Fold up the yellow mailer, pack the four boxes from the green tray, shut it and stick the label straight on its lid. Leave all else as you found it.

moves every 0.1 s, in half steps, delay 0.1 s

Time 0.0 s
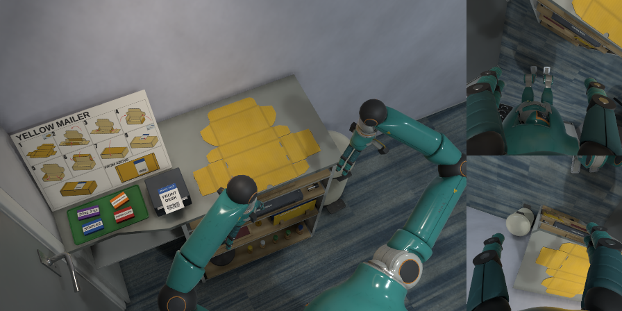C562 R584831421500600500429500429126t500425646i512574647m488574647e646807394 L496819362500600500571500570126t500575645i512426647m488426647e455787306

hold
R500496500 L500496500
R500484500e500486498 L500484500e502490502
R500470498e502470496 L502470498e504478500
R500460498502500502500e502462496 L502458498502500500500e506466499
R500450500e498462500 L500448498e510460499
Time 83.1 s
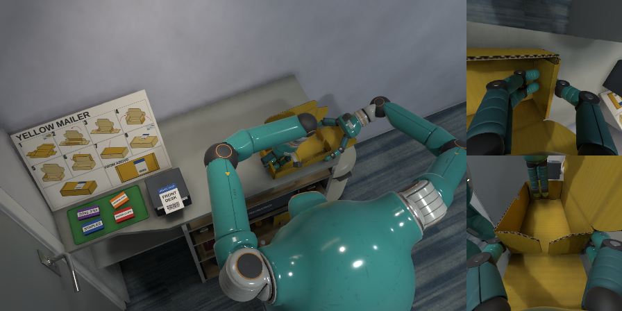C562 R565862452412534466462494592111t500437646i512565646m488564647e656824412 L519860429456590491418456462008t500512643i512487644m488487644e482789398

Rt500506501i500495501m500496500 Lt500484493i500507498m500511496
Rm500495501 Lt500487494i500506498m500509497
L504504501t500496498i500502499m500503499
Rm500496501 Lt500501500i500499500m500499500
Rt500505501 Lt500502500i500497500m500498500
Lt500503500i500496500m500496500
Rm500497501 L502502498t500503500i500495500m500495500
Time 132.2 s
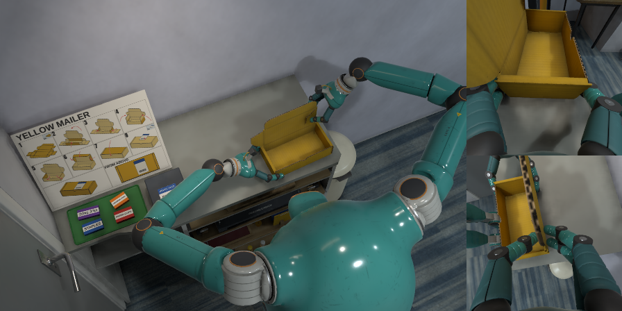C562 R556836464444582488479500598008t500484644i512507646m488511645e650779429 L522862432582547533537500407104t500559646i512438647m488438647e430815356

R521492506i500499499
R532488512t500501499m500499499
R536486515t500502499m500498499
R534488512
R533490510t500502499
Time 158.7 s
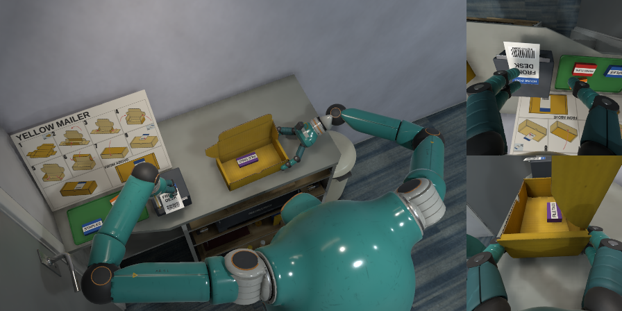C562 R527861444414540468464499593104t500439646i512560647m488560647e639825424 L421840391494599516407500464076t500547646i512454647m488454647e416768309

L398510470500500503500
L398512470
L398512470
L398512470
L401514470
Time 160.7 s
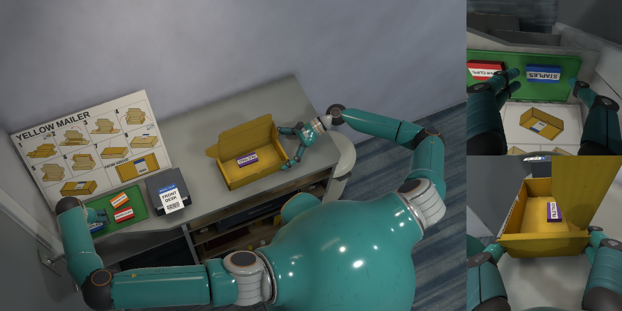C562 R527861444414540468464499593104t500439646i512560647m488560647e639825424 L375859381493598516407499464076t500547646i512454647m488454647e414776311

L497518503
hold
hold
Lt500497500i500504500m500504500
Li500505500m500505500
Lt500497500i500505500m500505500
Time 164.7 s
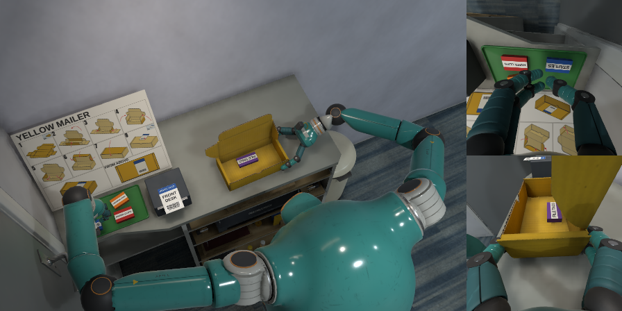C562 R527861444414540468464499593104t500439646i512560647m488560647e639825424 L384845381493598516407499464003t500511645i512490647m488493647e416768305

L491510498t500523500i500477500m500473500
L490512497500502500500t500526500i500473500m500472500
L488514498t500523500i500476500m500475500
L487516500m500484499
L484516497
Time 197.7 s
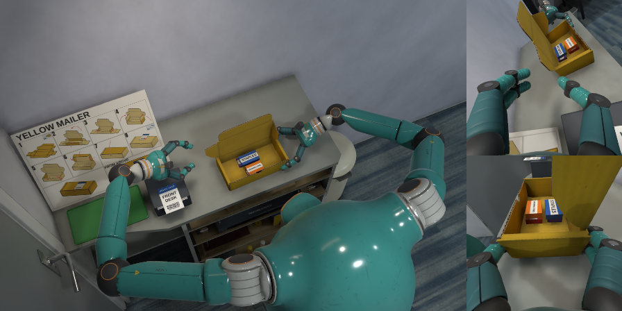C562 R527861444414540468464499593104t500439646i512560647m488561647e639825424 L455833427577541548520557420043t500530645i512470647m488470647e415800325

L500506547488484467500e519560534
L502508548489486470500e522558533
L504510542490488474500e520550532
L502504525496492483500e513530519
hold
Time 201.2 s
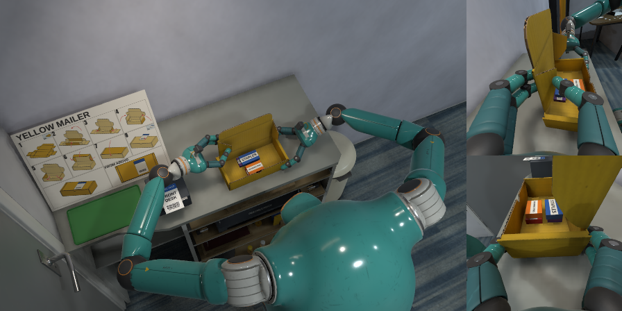C562 R527861444414540468465499593104t500440646i512560647m488561647e639825424 L482838436580526554551520416015t500520645i512486646m488489647e421818331

Lt500475489i500519492m500519491
Lt500482491
Lt500484493i500514494m500516493
hold
Li500514494
Lt500483492i500515493m500516492
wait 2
Lt500491496i500508497m500509496
Lt500501500i500501500m500501500
Lt500502500i500499500m500499500
Li500498500m500498500
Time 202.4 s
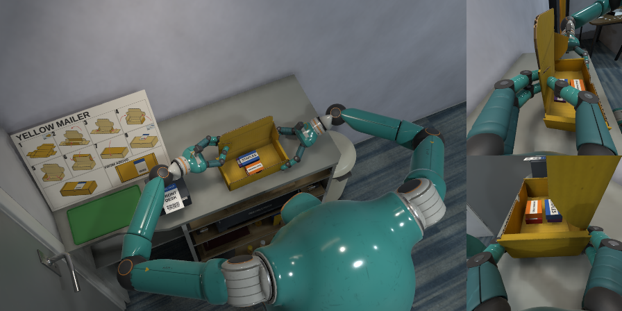C562 R527861444415540467464499593104t500440646i512560647m488561647e639825424 L482838436580526554551520416003t500513643i512492645m488494646e421818331

hold
hold
L493498496i500501499e495492496
L475496490m500501499e493488486
L463494485
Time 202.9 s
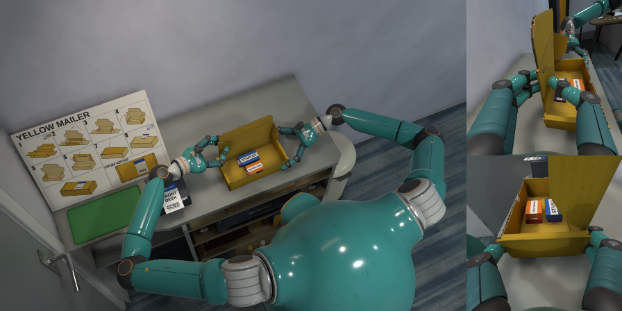C562 R527861444414540468464499593104t500440646i512560647m488561647e639825424 L481838435580526554551520416007t500515643i512489646m488491646e421816330

L458492481m500502499
L464486481t500509501i500490500m500487500
L470474480497500497500t500517502i500482501m500480501
L486456486492500501500t500514502m500481501
L511438496485504506500
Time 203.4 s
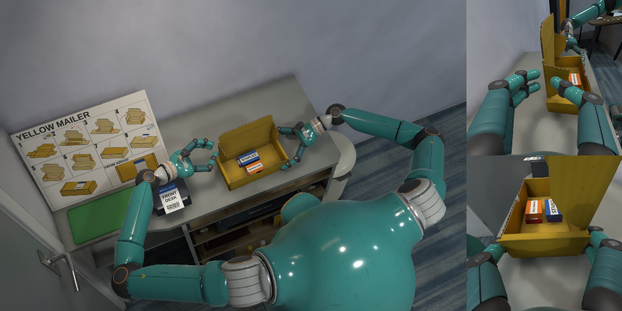C562 R527861444415540467464499593104t500440646i512560647m488561647e639825424 L472832430580528554551517416034t500527645i512476646m488476646e418811324

L534432510480508512500
L545442521476512519500
L546454525475512524500e503428575
L547466528477512525500e510436579
L544480526481508526500
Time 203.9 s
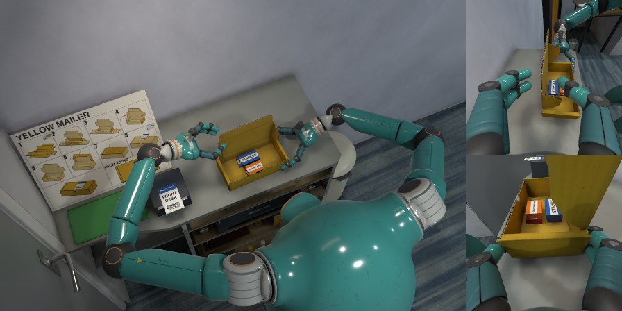C562 R527861444414540468464499593104t500440646i512560647m488561647e639825424 L483818435577551538540507409041t500529645i512472646m488472646e417793341

L537498521485504527500i500499500
L534508515488500524500
L531516513489498522500
L524516509493500518500
L512508505498500509500
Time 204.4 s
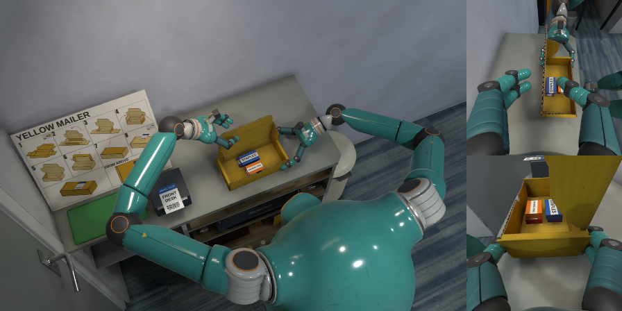C562 R527861444415540468464499593104t500440646i512560647m488561647e639825424 L490820439565569531538505408041t500529645i512471646m488472646e422785353

hold
hold
hold
Lt500495500i500504500m500504500
hold
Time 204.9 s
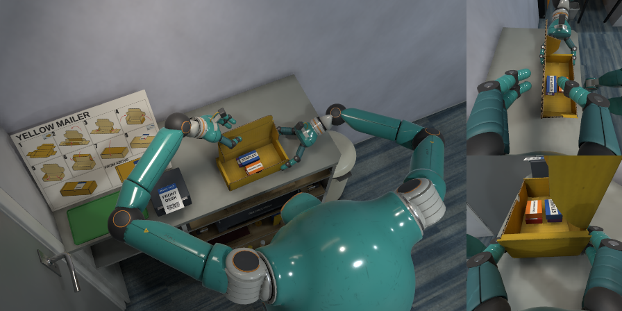C562 R527861444415540468464499593104t500440646i512560647m488561647e639825424 L491821439564571531538505408040t500529645i512472646m488472646e422785354

Lm500504500
Lt500496500i500504500m500504500
Lt500496500i500504500m500504500
Lt500496500m500504500
Lt500496500i500504500m500504500
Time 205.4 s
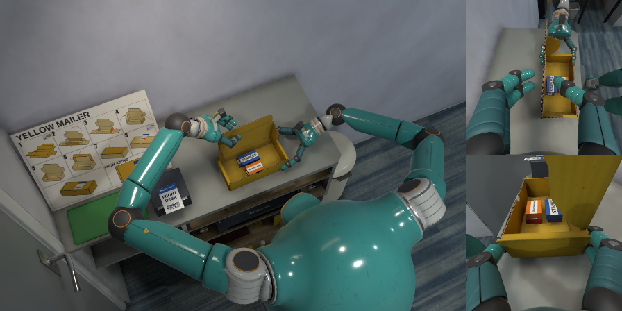C562 R527861444415540468464499593104t500440646i512560647m488561647e639825424 L491821439564571531538505408025t500521645i512478646m488479646e422785354

Lt500496500i500504500m500504500
Lt500496500m500504500
Lt500496500i500504500m500504500
Lt500496500i500504500m500504500
Lt500496500m500504500
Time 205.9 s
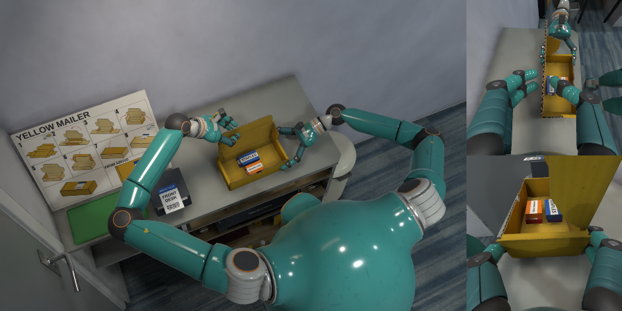C562 R527861444415540468464499593104t500440646i512560647m488561647e639825424 L491821439564571531538505408015t500516645i512483646m488484646e422785354

Lt500496500i500504500m500504500
Lt500496500i500504500m500504500
Lt500496500m500504500
Lt500496500i500504500m500504500
Lt500496500i500504500m500504500
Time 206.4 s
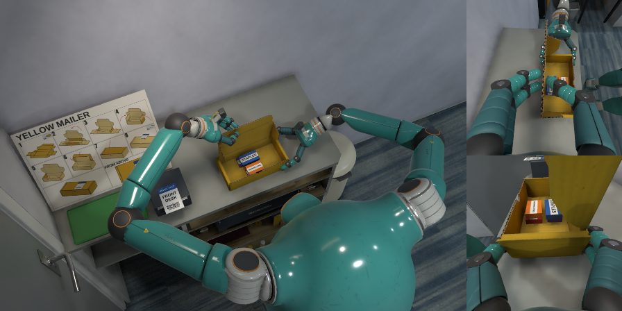C562 R527861444415540468464499593104t500440646i512560647m488561647e639825424 L491821439564571531538505408004t500510645i512488646m488490646e422785354

Lt500496500i500504500m500505500
Lt500501500i500504500m500499500
Lt500499500i500499500m500501500
Lt500492496i500505498m500507497
Lt500483492i500510495m500513494
Lt500479488i500515493m500517492
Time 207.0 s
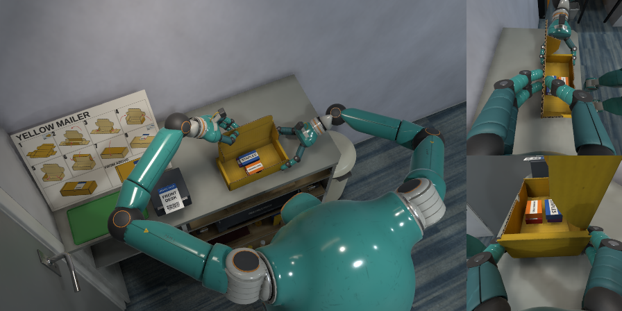C562 R527861444414540468464499593104t500440646i512560647m488561647e639825424 L491821439564571531538505408000t500506645i512491646m488491646e422785354

Lt500481489
L501500498507500504500i500515493
L502502494521500509500
L503504490531500513500
L505506488535500514500
L503506490534500515500
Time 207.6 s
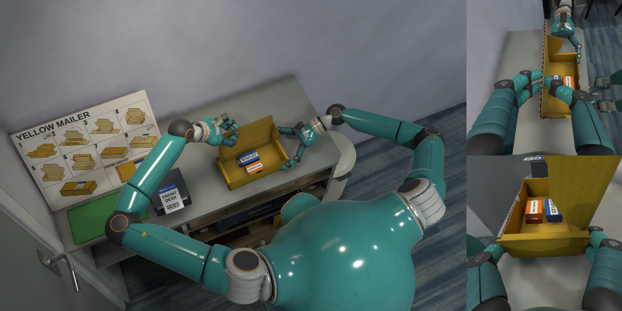C562 R527861444414540468464499593104t500440646i512560647m488561647e639825424 L492821438559569542537523410000t500506644i512491646m488493646e419785348

L503506490534500515500
L503508490534500515500
L502510491534500515500i500518491m500514493
L501512493534500515500
L499514494534500515500
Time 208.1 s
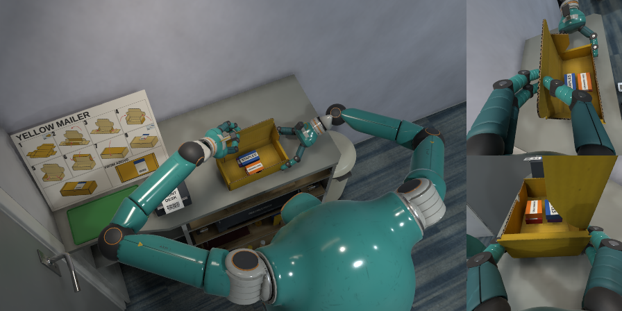C562 R527861444414540468464499593104t500440646i512560647m488561647e639825424 L493822436549557565531558425000t500505644i512488647m488493646e417785340

L500516497534500515500t500484491i500521490
L498516499534500515500
L497518500534500515500t500485492i500524489
L496520502534500515500
L495524503534498515500
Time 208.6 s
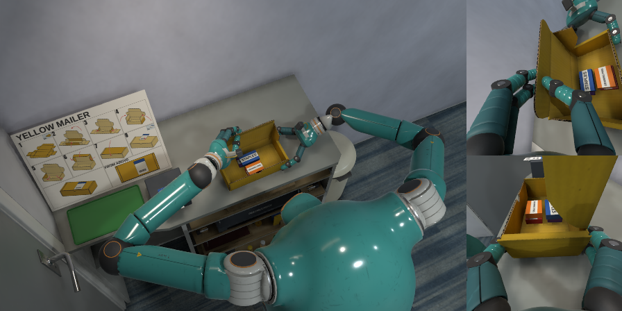C562 R527861444414540468464499593104t500440646i512561647m488561647e639825424 L493823435544539581522583448000t500504643i512486647m488493646e416798333

L495526506533498517500
L494528508533498517500
L494528508533498517500
L494530508534498515500
L492528509534498515500
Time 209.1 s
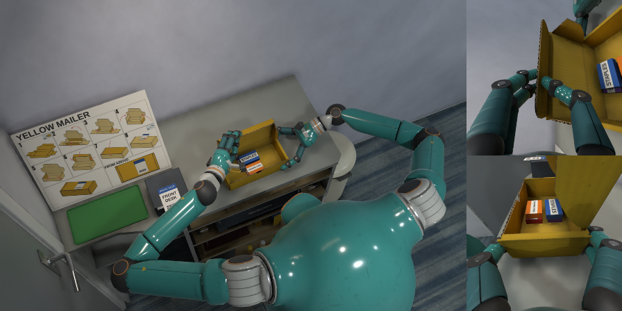C562 R527861444414540468464499593104t500440646i512561647m488561647e639825424 L493826435540519589511596475000t500504643i512487647m488492646e421819326

L493526512534498515500
L491526514534498515500
L491526514534498515500
L491526514534496515500
L492520509t500493497i500511496m500508497
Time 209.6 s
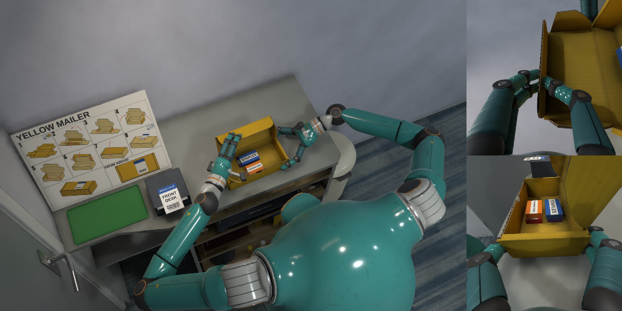C562 R527861444415540468464499593104t500440646i512561647m488561647e639825424 L492830438540491591496599512000t500504644i512489646m488492646e435842318

L496508502491498498500t500499500i500500501m500501500
L498496496474498491500t500501500i500498500m500499500
L501494493468498489500t500502499i500497499m500498499e444422524
L502494494466498488500t500504499i500497499m500497499
L501490493465498486500t500510500i500494499m500493499
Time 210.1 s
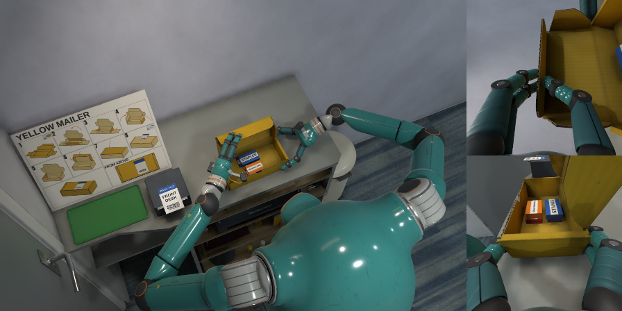C562 R527861444414541468464499593104t500440646i512561647m488561647e639824424 L493829436539505592503600494004t500507643i512483647m488488646e426829322

L502490491465500486500t500519501i500485499m500485500
L504488493465500486500t500521502i500480499m500483501
L502486494465500486500t500516501i500488500
L502486494465500486500i500498500m500493500
L504484493466500488500
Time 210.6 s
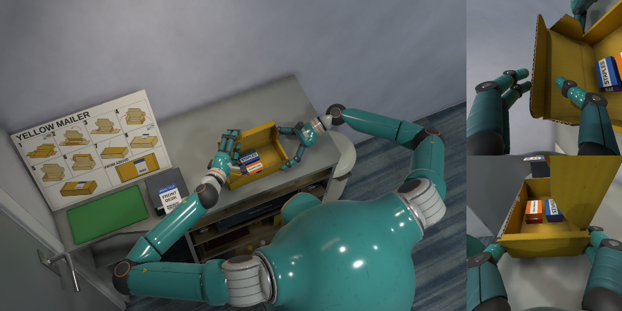C562 R527861444414540468464499593104t500440646i512561647m488561647e639825424 L493827434540527587515592465043t500529645i512466646m488471647e418808330

L505480491466498488500
L506474489465494489500
L507470488464492493500
L509468489464490496500
L507470495465488495500
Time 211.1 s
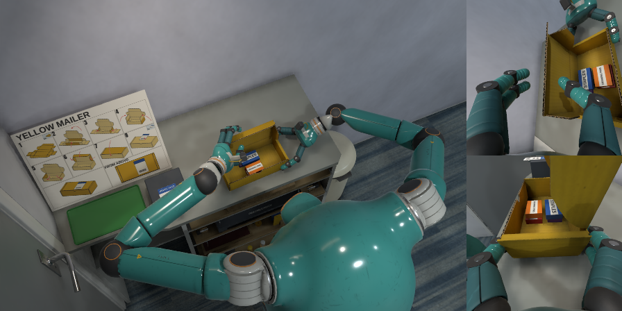C562 R527861444414540468464499593104t500440646i512561647m488561647e639825424 L495820431540550577525575439045t500531645i512469646m488469647e416789337

L506474502465486495500e511452543
L504480511467482496500e516458550
L504482517468480497500e519468555
L503484518468480497500
L503486518467482499500
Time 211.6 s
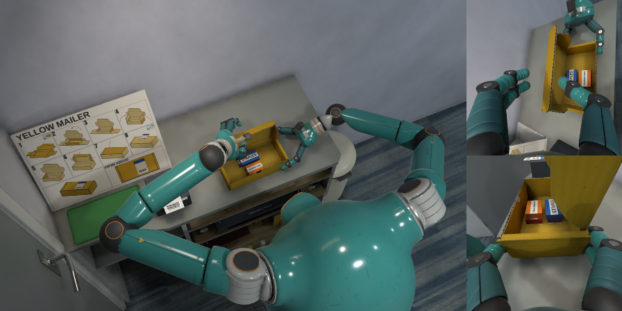C562 R527861444414540468464499593104t500440646i512561647m488561647e639825424 L495815434530572563540550423045t500531645i512469646m488469647e420779350

L503486521467482499500
L506492524466486500500
L511500522465494502500
L513506521465502505500
L516512521465508505500
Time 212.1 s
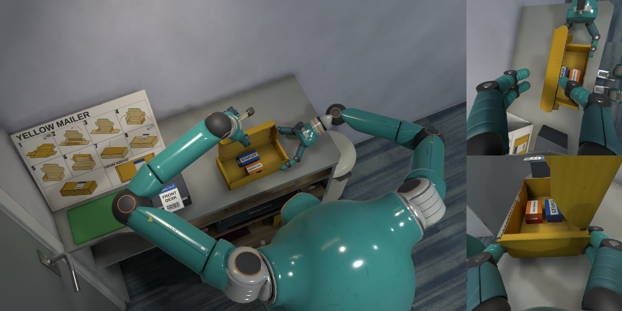C562 R527861444414540468464499593104t500440646i512561647m488561647e639825424 L497813438524588542547527416045t500531645i512469646m488469647e430774366

L519514521465512505500
L517516520466512506500
L513512516475508505500
L506506508487504503500
hold
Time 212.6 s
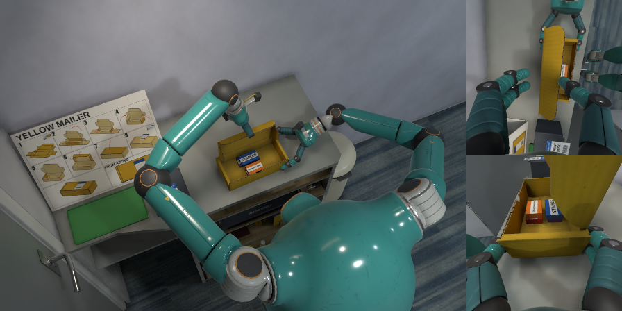C562 R527861444414540468464499593104t500440646i512561647m488561647e639825424 L501817442522597513539504408045t500531645i512469646m488469647e441774378

hold
hold
L493512515498500499500
L487524528497500497500
L491530521493500496500
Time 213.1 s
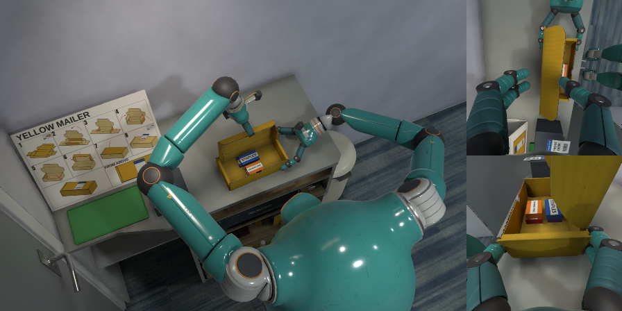C562 R527861444414540468464499593104t500440646i512561647m488561647e639825424 L500818444523597512539502408045t500532645i512469646m488469647e442775379

L498530506491502498500
L506526487491502498500
L513522469493502496500t500498500
L516520462491502495500e489506491
L516520462490504497500t500498500
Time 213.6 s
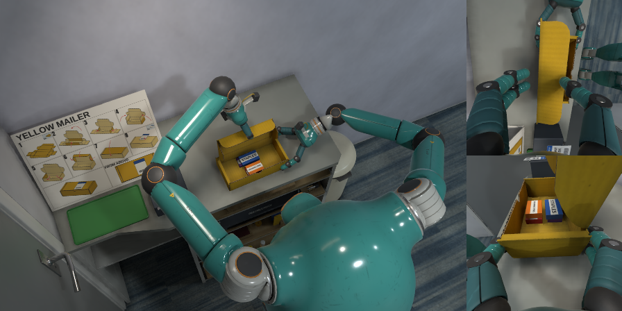C562 R527861444414540468464499593104t500440646i512561647m488561647e639825424 L501825441527596504537493407046t500533645i512469646m488469647e442779379

L518520463488504495500t500498501
L518526463487504494500
L517528464488504495500
L517528464493502496500t500502500
L514528467500500500500t500503500
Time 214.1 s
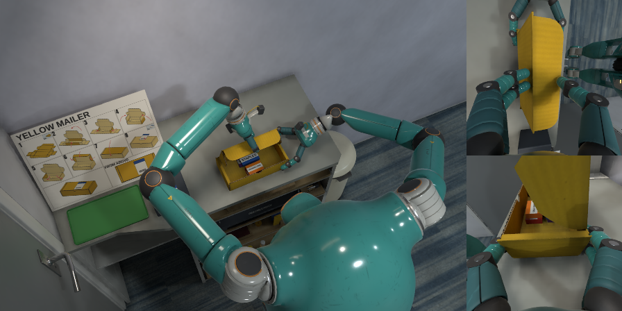C562 R527861444414540468464499593104t500440646i512561647m488561647e639825424 L506831430531595493534482408043t500530646i512469646m488469646e440783378

L511528471507498504500
L507528479515496507500
L500528490521492509500m500502500
L497526497525492510500
L497526500527492512500
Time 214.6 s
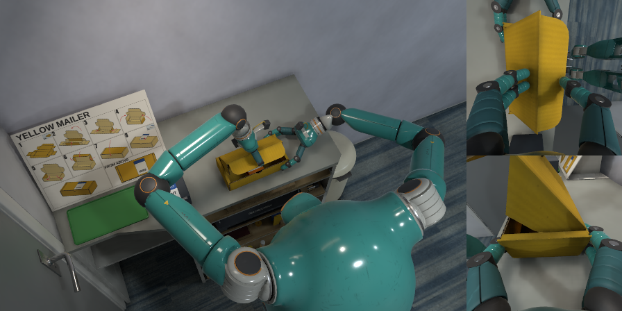C562 R527861444414540468464499593104t500440646i512561647m488561647e639825424 L508838426524597508538498408048t500534646i512469646m488468646e436784374

L496526502529492511500t500496499i500501500
L495526503529490511500t500492499i500504500m500504500
L494524508528492510500
L493522512522494508500t500493499
L491524514513496506500
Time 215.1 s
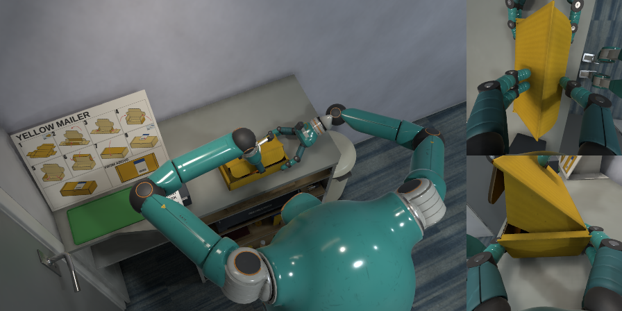C562 R527861444414540468464499593104t500440646i512561647m488561647e639825424 L507843427514594531543522412044t500532646i512472646m488470646e434786371

L493526512507496504500
L495526509502498501500t500496499
L497526503496500499500t500497500i500499500m500501500e502506501
L499520502t500498500i500498500
Lm500503500
